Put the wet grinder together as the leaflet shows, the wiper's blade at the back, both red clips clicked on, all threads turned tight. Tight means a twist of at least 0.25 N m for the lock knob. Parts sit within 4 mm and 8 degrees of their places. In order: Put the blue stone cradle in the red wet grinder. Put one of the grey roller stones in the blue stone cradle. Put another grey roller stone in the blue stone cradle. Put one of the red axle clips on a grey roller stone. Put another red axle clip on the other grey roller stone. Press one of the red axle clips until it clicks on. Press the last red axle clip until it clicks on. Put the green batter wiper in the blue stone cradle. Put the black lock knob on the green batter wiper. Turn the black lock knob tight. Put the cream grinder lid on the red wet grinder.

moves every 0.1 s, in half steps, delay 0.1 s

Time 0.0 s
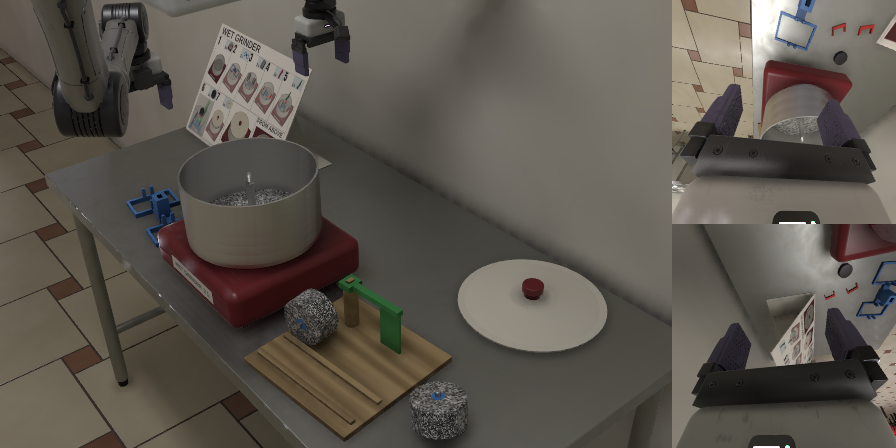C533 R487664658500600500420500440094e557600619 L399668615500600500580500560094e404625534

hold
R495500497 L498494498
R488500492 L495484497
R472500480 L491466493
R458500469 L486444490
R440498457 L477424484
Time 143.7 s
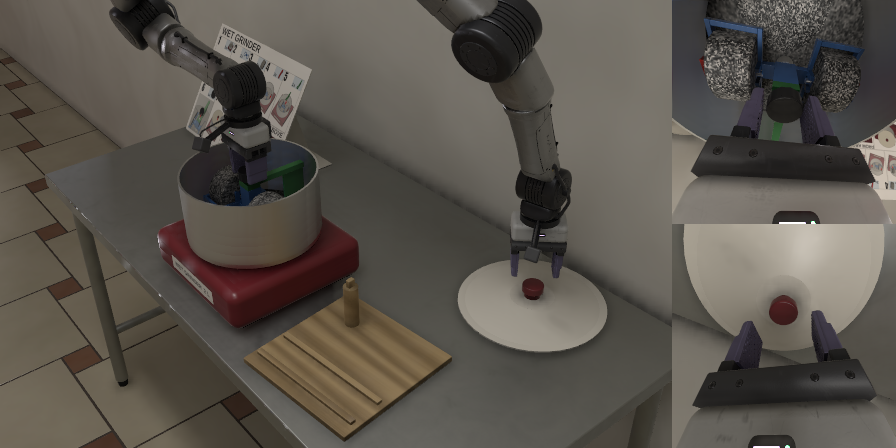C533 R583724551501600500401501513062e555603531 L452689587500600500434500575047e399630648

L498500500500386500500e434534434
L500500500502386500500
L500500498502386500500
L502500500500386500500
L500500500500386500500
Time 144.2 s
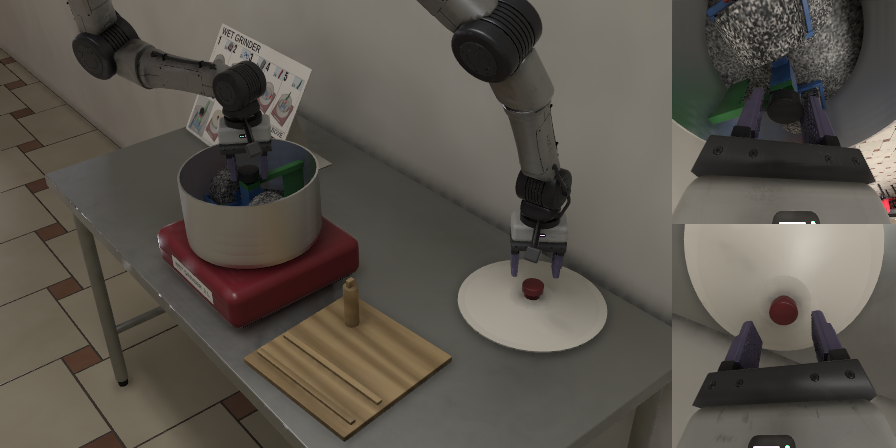C533 R583724550501600500401501513062e555603531 L453689587500600500402500482047e383638631

L498500500502386500500
L500500498502386500500
L502500498502386500500
L502500500500386500500
L500500500500386500500
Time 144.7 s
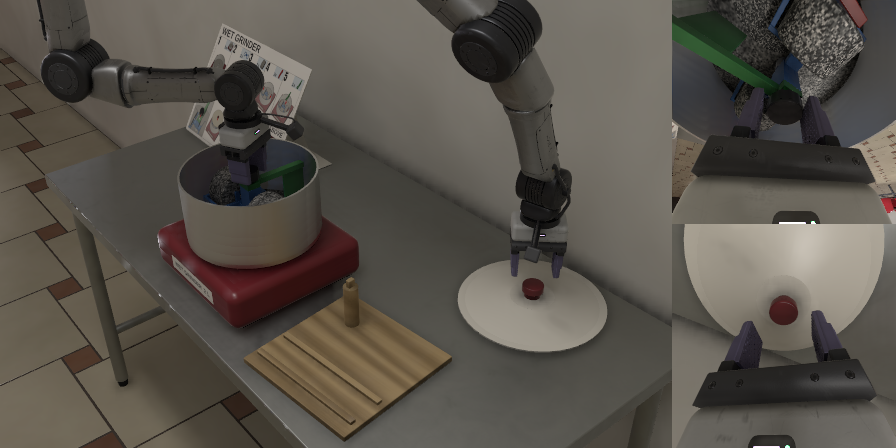C533 R583724551501600500401501513062e555603531 L452689587500600500465500406047e374641609

L500500500502386500500
L502500498502388500494
L502498498502406500500
L500498500502430500500e500488449
L502498502502460498500
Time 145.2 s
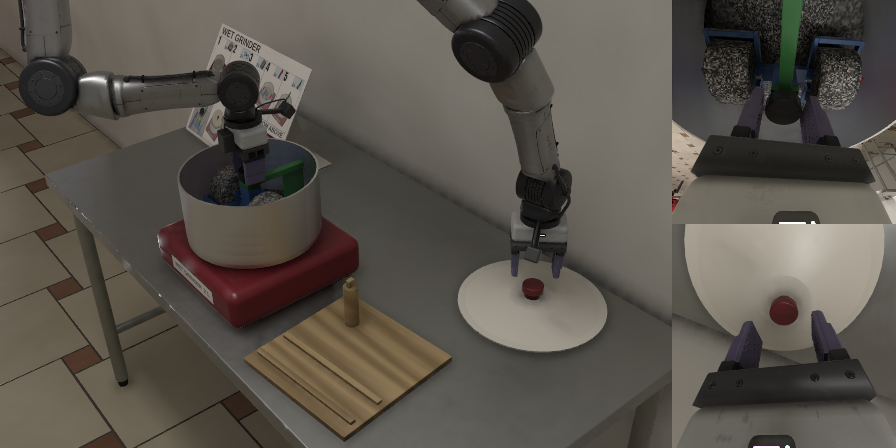C533 R583724550501600500401501513062e555603531 L452689587499600500555500417043e371638586

L502500502500486498494
hold
L500500500
hold
L500500500500500500494
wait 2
L500500500500534500500
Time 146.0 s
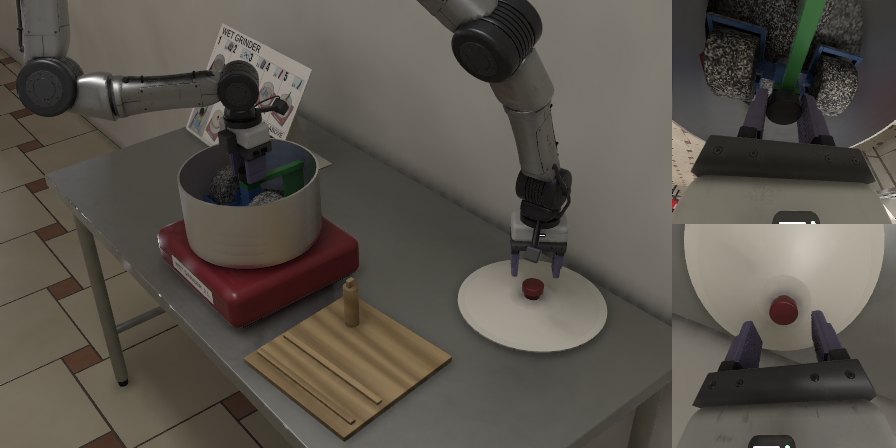C533 R583724551501600500401501513062e555603531 L452689587500600500564500423039e371637583

L502500500500570500500
L502500500500598500500
L500500500500610500500
L500500500500614500500
L500500500500616500500
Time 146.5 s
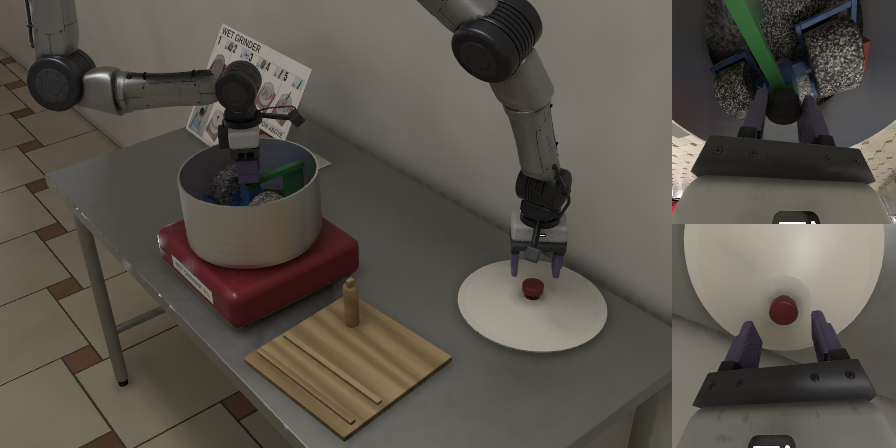C533 R583724551501600500401501513062e555603531 L452689587500600500498500400039e371640597

L500500502500616500500e527504597
L500500502500616500500
L500500502500616500500
L500500502500618500500
L500500502500620500500
